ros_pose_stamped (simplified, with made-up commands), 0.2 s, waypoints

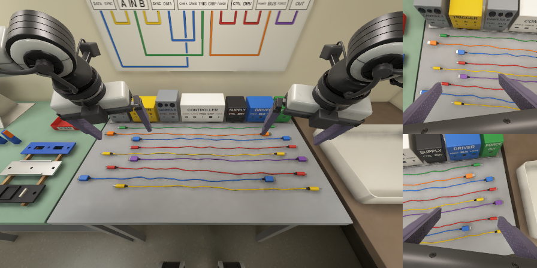R 431 -252 183, 29 -9 -95, -29 -96 0, 128. L 446 225 183, 30 7 -95, 23 -97 0, 128. Base. Head 0 48. Camera 149 0 498, 67 0 -74, 0 -100 0
right_pose: {position: {x: 0.4314, y: -0.2515, z: 0.1830}, orientation: {x: 0.977, y: -0.143, z: 0.154, w: 0.025}}
right_gripper: {position: 0.1280}
left_pose: {position: {x: 0.4463, y: 0.2250, z: 0.1827}, orientation: {x: -0.981, y: -0.112, z: -0.156, w: 0.016}}
left_gripper: {position: 0.1280}
base: {forward: 0.0000, left: 0.0000, turn_left: 0.000}
head: {pan: 0.001, tilt: 0.837}

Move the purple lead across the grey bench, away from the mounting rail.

right_pose: {position: {x: 0.4314, y: -0.2525, z: 0.1825}, orientation: {x: 0.977, y: -0.147, z: 0.154, w: 0.025}}
right_gripper: {position: 0.0880}
left_pose: {position: {x: 0.4463, y: 0.2249, z: 0.1822}, orientation: {x: -0.981, y: -0.117, z: -0.156, w: 0.017}}
left_gripper: {position: 0.0880}
base: {forward: -0.0001, left: 0.0000, turn_left: 0.000}
head: {pan: 0.002, tilt: 0.837}
